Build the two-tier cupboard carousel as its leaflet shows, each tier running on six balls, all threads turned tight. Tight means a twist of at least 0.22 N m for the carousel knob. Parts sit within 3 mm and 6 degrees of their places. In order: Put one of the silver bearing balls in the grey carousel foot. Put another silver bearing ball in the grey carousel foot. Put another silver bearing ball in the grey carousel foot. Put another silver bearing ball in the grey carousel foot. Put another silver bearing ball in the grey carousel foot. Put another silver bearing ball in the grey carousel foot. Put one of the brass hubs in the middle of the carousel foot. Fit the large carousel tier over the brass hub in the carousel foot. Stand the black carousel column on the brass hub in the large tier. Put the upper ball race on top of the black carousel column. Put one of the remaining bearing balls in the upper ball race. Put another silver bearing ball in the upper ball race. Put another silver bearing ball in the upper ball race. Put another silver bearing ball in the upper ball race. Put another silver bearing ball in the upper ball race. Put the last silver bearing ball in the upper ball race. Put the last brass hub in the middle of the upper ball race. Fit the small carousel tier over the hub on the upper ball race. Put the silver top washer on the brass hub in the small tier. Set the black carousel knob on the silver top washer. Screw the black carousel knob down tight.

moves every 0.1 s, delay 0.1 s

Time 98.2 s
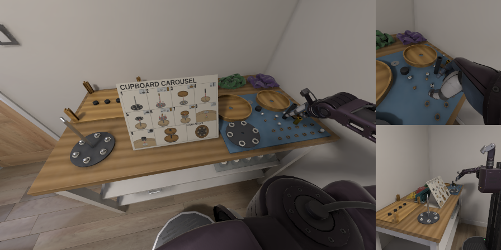C549 R621598355474588539585502553020t512516605i513562606m505536562r492534555l482533550e612548259 E474549

R550517510502519500500
R545516510502517499500
R538516509501515499500
R527516507501511499500
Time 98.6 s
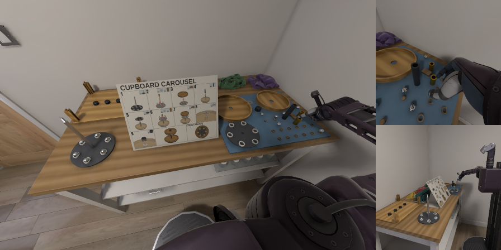C549 R642605359484587546595501530020t512516605i513562606m505536562r492534555l482533550e611550267 E474549

R516515505501507499500
R507511503500504499500
R502506502
R499502501
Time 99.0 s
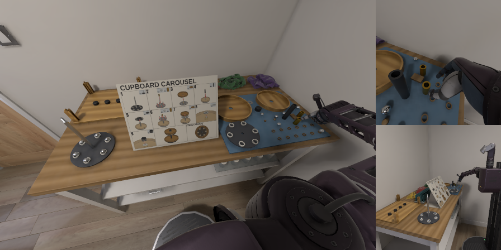C549 R651611361490587549598501519020t512516605i513562606m505536562r492534555l482533550e609552275 E474549

hold
hold
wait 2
R497499501
R496499501
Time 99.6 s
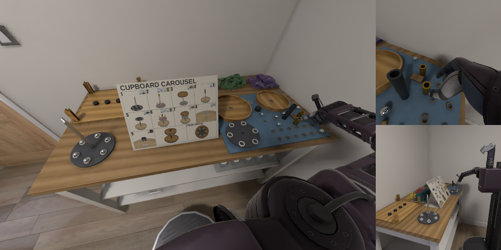C549 R651612362491587548598500518020t512516605i513562606m505536562r492534555l482533550e608552276 E474549

hold
hold
hold
R498507503501500500500
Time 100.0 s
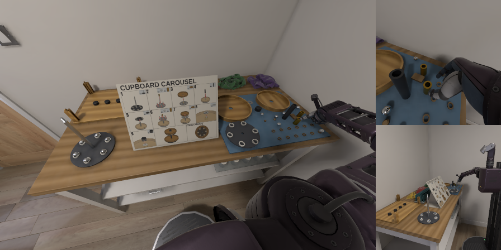C549 R651612362491587548598500518020t512516605i513562606m505536562r492534555l482533550e608552276 E474549

R497514508
R497518510
R497517510t500507500i499494500
R497513507
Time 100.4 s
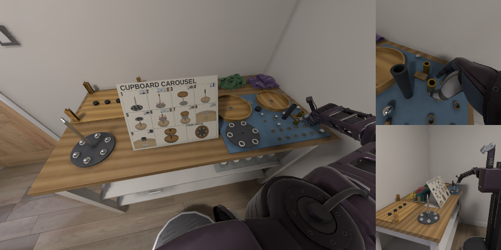C549 R650618365491587549598500518020t512516605i513562606m505536562r492534555l482533550e607553280 E474549

R498508504i500494500
Rt500505500i501493500
R498500500t500505500i501493500
Rt500500499i500495500
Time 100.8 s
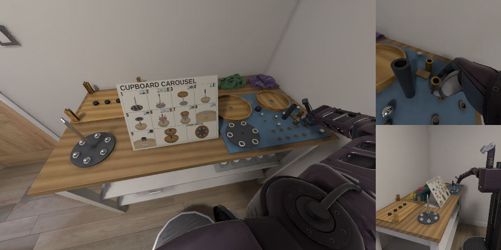C549 R650621367491587549598500518010t513523605i513555606m505536562r492534555l482533550e605554285 E474549

Rt501505498i501493498
Rt501511496i502488495m500500498r500500498l500500498
Rt502517495i503485494m500500497l501500498
Ri502486495r500500497
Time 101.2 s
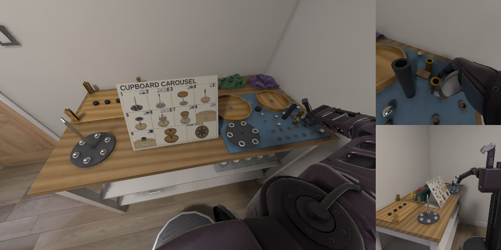C549 R650621367491587549598500518009t512523604i513552605m505536561r492534555l482533549e605554285 E474549

Rm500500497l501500498
Rm500500497r500500498
Rr500500498l500500498
hold
R499499498m500500497r500500498l500500498
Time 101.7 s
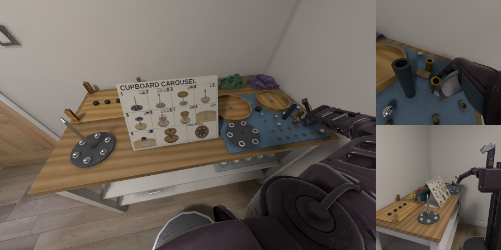C549 R650621367491587549598500518008t513524604i513553605m505537557r492534551l483533546e605554285 E474549

hold
Rr500500498l500501498
Rm500501498r500500498
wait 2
R494489499500499500500r499501499l500501499
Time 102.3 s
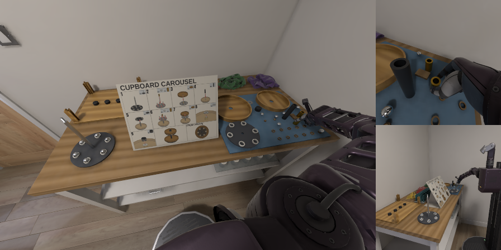C549 R650621366491587549598500518009t513524604i513553605m505537553r492534549l482534544e605554284 E474549

R488478498500497500500
R475470496500492500500e511497472
R462469494500488500500e511498467
R451469493501485500500r500501499
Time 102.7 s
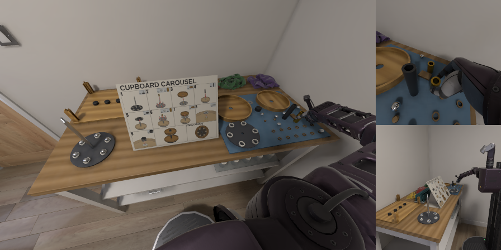C549 R645614366488587548597500523009t513524604i513553605m505538553r491535548l482535543e608553278 E474549

R447472493501483500500
R444475493500482500500
R443478494500482500500
R443479494500482500500
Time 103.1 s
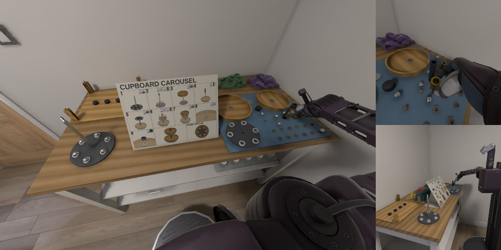C549 R625602363479586546590499543009t513524604i513553605m505538553r491535547l482535543e611550266 E474549

R443481494499482501500
R443481493499483501500e501500493
R442482494500482501500
R442482495500482501500
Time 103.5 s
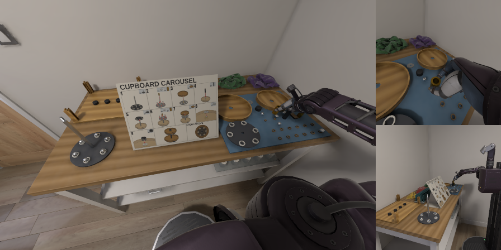C549 R600593360468587538576499565009t513524604i513553605m505538553r491535547l482535543e611549261 E474549

R441482495499482500500
R440483495499482500500
R440483495500482501500
R440484495500483501500
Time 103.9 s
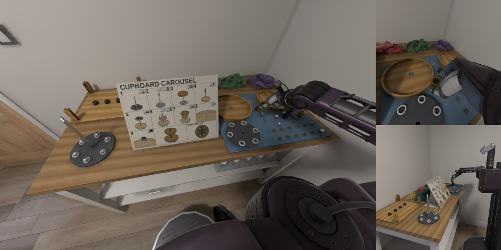C549 R580587358461587530560499580009t513524604i513553605m505538553r491535547l482535543e611548264 E474549

R441484495500483501500
R441485495500483500500
R441486495500483500500
R441486495500483500500
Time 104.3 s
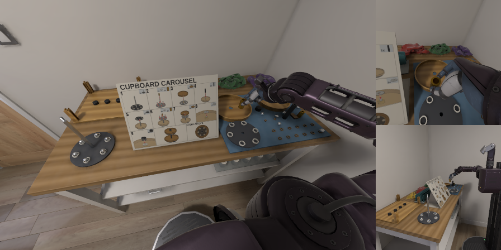C549 R557580355454587520540499592009t513524604i513553605m505538553r491535547l482535543e610548272 E474549

R441487496500483501500
R440488495500483501500
R440489495500483500500
R441489494500483500500
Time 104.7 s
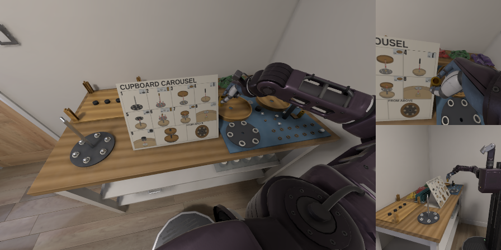C549 R533575353451586509518500598009t513524604i513553605m505538553r491535547l482535543e605549286 E474549

R440490494500483500500
R440491494500484500500
R439491494500484500500
R440492493500484501500
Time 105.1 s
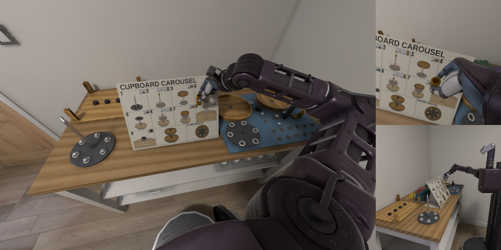C549 R507571350451587496492500600009t513524604i513553605m505538553r491535547l482535543e590551307 E474549

R440492492500485501500
R440493492500486500500
R440494491500486500500
R440495491500486500500
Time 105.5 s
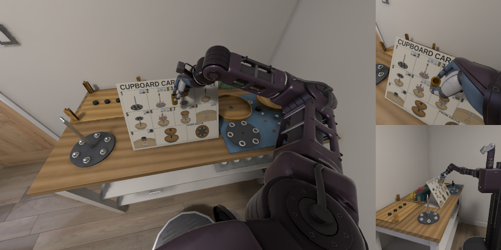C549 R486569347452587487474500596009t513524604i513553605m505538553r491535547l482535543e577552318 E474549

R441494490500488501500
R441494490501489501500
R441494489501490501500
R440494489501491500500
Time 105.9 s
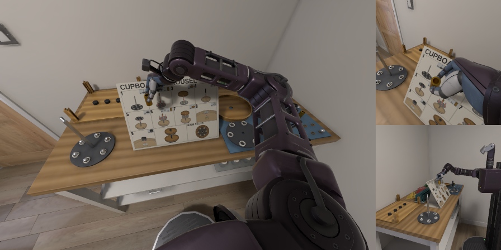C549 R459567343455587477455500589009t513524604i513553605m505538553r491535547l482535543e551552329 E474549

R440494489500492500500
R440494488500493501500
R441495487500494501500
R442495487501496501500e453472494
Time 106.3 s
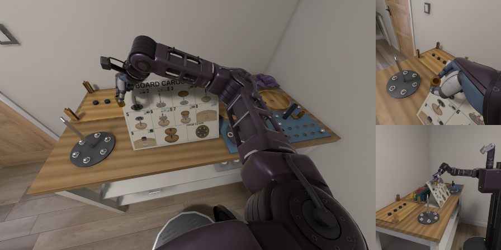C549 R438565339458587472446501584009t513524604i513553605m505538553r491535547l482535543e534551330 E474549

R442494487501497501500
R442493488501498501500
R442496487500498500500
R445498488
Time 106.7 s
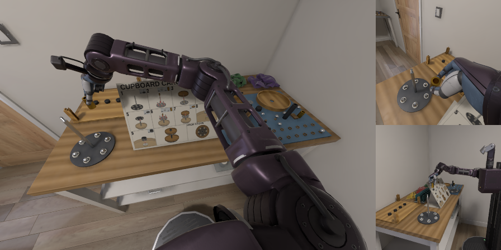C549 R415563334460586470441500581009t513524604i513553605m505538553r491535547l482535543e513543327 E474549

R451500489501500501500
R459502490e462492477
R468505492e470488479
R479508496e481491485
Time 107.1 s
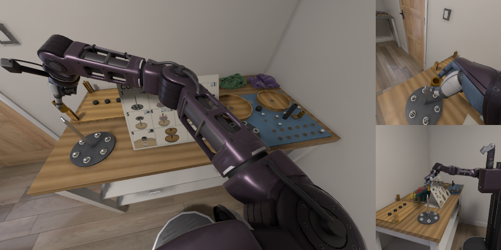C549 R395563330460587470440501580009t513524604i513553605m505538553r491535547l482535543e493541317 E474549

R489510499e490498492
R496506500e496502498
Re499502500
hold
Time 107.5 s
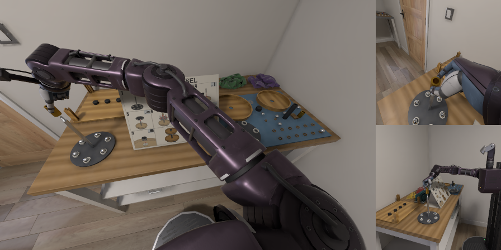C549 R389566329460587470440500580009t513524604i513553605m505538553r491535547l482535543e488539313 E474549

hold
hold
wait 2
R502500499
hold
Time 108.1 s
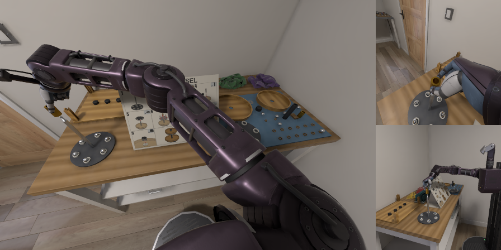C549 R389566329459586470440500580009t513524604i513553605m505538553r491535547l482535543e488539313 E474549

hold
hold
R500502498
R500504498
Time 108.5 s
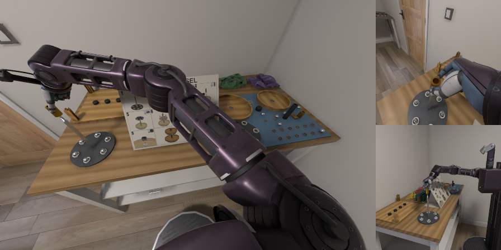C549 R390567329459586470441500580009t513524604i513553605m505538553r491535547l482535543e488539313 E474549

R501507498
R501509498
R500511499
R500514499
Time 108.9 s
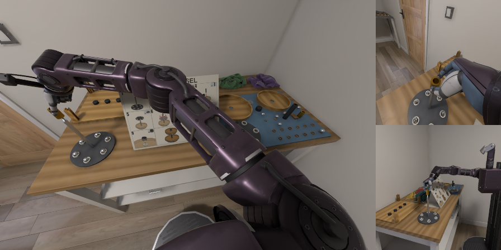C549 R390569329459586470441500580009t513524604i513553605m505538553r491535547l482535543e489541314 E474549

R500521498
R500528498
R500537499
R501543499
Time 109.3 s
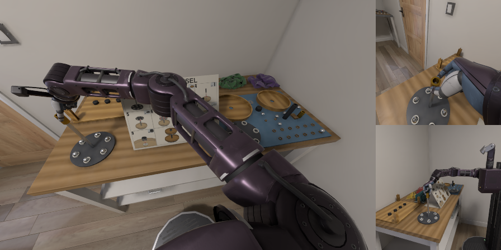C549 R390578329459586470440500580009t512524604i513553605m505538553r491535547l482535543e489545315 E474549

R501544499e501521501
R500541499
R500538499
R500535499
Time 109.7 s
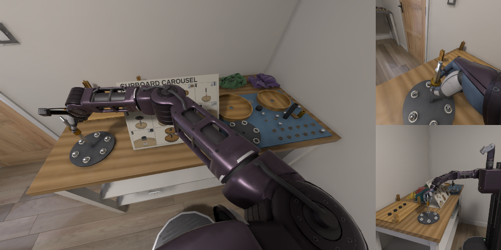C549 R390594329459586470440500580009t512524604i513553605m505538553r491535547l482535543e489554315 E474549

R501533499
R500529499
R500525498e498520494
R500522499
